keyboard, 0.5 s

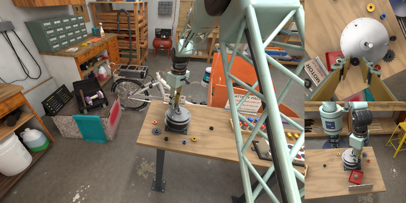R 154 586 745, 0 100 0, -76 0 -65, 35. Base. Camera 732, 0 60 80, 100 0 0

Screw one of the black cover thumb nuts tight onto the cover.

> q44
